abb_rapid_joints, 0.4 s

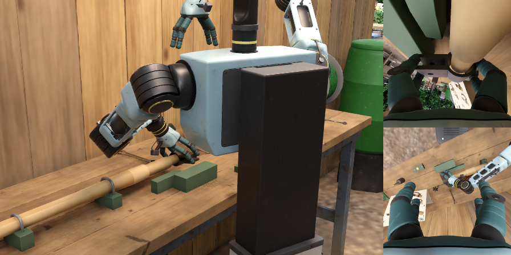R joints 142 22 -105 86 -43 100 152, 401 -61 490, 0 0 -100, 0 100 0, 112, tips 19 -66 131, 19 66 131, -19 66 131, -19 -66 131. L joints 48 12 -61 71 72 -64 -114, 507 -75 71, 1 -60 -80, 92 32 -23, 92, tips 19 53 131, 19 -55 132, -19 -55 132, -19 52 133. Torso joints 790. Base. Camera -910 703 681, 83 -48 -30, -50 -87 0
T_ROB_R: MoveAbsJ [141.7,21.9,-105.3,86.3,-43.2,99.5,151.9], vmax, fine, tool0;
T_ROB_R: g_MoveTo 111.7;
T_ROB_R: Set_thumb [18.6,-65.9,131.2];
T_ROB_R: Set_index [18.6,65.7,131.2];
T_ROB_R: Set_middle [-18.6,65.7,131.2];
T_ROB_R: Set_ring [-18.6,-65.7,131.2];
T_ROB_L: MoveAbsJ [48.2,12.1,-61.3,71.1,71.7,-63.6,-114.5], vmax, fine, tool0;
T_ROB_L: g_MoveTo 91.8;
T_ROB_L: Set_thumb [18.9,52.7,131.2];
T_ROB_L: Set_index [18.6,-55.3,132.0];
T_ROB_L: Set_middle [-18.6,-54.9,132.3];
T_ROB_L: Set_ring [-18.6,52.2,132.5];
Set_torso [789.8];
Set_base [0.0,0.0,0.0];

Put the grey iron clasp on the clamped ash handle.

T_ROB_L: MoveAbsJ [45.1,20.2,-59.8,80.3,73.1,-64.8,-114.3], vmax, fine, tool0;
T_ROB_L: g_MoveTo 77.2;
T_ROB_L: Set_thumb [18.5,6.4,125.3];
T_ROB_L: Set_index [17.6,15.6,113.0];
T_ROB_L: Set_middle [-19.6,15.1,113.3];
T_ROB_L: Set_ring [-19.6,-13.6,114.5];
Set_base [0.1,-0.1,0.0];
